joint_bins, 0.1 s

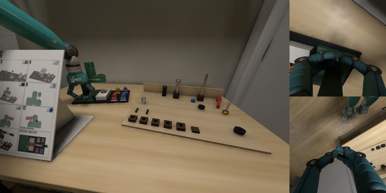R joints 98 91 -54 126 118 -102 -28, 332 -272 336, 0 1 -100, 0 100 1, 0, tips 0 -7 145, 12 3 146, -12 3 146. L joints 57 100 -82 87 -76 50 144, 359 605 24, 4 4 -100, -83 56 -1, 12, tips 0 16 130, 12 -13 131, -12 -13 131. Torso joints 467. Base. Head 37 26. Camera 181 55 267, 72 54 -44, 60 -80 0

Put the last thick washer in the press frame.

128 128 128 128 128 128 128 0 128 128 128 128 128 128 128 128 128 128 128 128 128 128 128 128 36 128 130 128 128 126 128 128 126 128 128 128 128 128 128 128
